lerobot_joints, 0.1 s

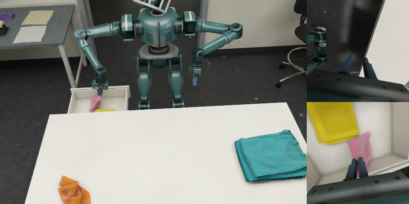R joints 76 87 -117 116 -123 62 42, 281 -452 755, -1 -21 -98, 0 -98 21, 8. L joints 104 63 -111 130 -104 69 -22, 397 220 931, 26 -8 -96, 97 0 26, 31. Torso joints 383. Base. Camera 1894 -44 2281, -70 -1 -71, 3 100 -4
{"right_j1.pos": 76.0, "right_j2.pos": 86.9, "right_j3.pos": -117.5, "right_j4.pos": 116.4, "right_j5.pos": -122.5, "right_j6.pos": 62.1, "right_j7.pos": 42.4, "right_grip.pos": 8, "left_j1.pos": 103.6, "left_j2.pos": 63.4, "left_j3.pos": -111.2, "left_j4.pos": 130.0, "left_j5.pos": -103.7, "left_j6.pos": 68.9, "left_j7.pos": -21.6, "left_grip.pos": 28, "t1.pos": 383.2, "forward.pos": 0.0, "left.pos": 0.0, "turn_left.pos": 0.0}

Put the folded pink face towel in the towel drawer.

{"right_j1.pos": 75.9, "right_j2.pos": 86.4, "right_j3.pos": -117.5, "right_j4.pos": 116.5, "right_j5.pos": -122.9, "right_j6.pos": 62.3, "right_j7.pos": 43.2, "right_grip.pos": 5, "left_j1.pos": 103.6, "left_j2.pos": 63.4, "left_j3.pos": -111.2, "left_j4.pos": 130.0, "left_j5.pos": -103.7, "left_j6.pos": 68.9, "left_j7.pos": -21.6, "left_grip.pos": 28, "t1.pos": 383.2, "forward.pos": 0.0, "left.pos": 0.0, "turn_left.pos": 0.0}
